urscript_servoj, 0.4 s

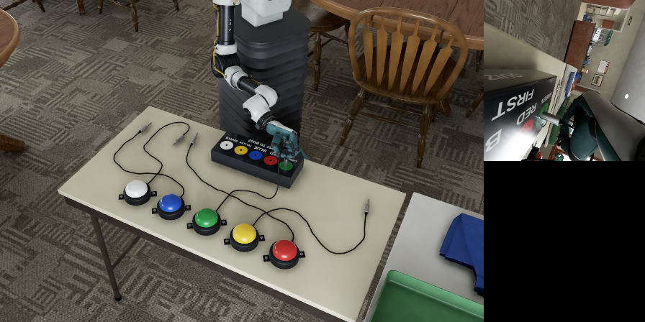R joints 5 9 97 25 -33 -90, 568 -286 100, 77 -44 -46, 50 87 0, 0, tips 17 38 105, 19 53 107, 7 44 64, -9 41 57, -21 41 52. Torso joints 387. Base. Camera 1593 -1109 1315, -62 38 -68, 53 85 0
servoj([0.0785, 0.1608, 1.6894, 0.4447, -0.5749, -1.5684])
rq_move(255)
set_thumb([0.017, 0.038, 0.105])
set_index([0.019, 0.053, 0.107])
set_middle([0.007, 0.044, 0.064])
set_ring([-0.009, 0.041, 0.057])
set_little([-0.021, 0.041, 0.052])
set_torso([0.387])
set_base([0.000, 0.000, 0.0000])

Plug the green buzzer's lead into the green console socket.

servoj([0.0768, 0.1561, 1.6466, 0.4681, -0.5442, -1.6021])
set_thumb([0.019, 0.049, 0.100])
set_index([0.022, 0.041, 0.100])
set_middle([0.007, 0.045, 0.063])
set_ring([-0.010, 0.043, 0.056])
set_little([-0.021, 0.041, 0.051])
set_base([0.000, 0.000, -0.0002])
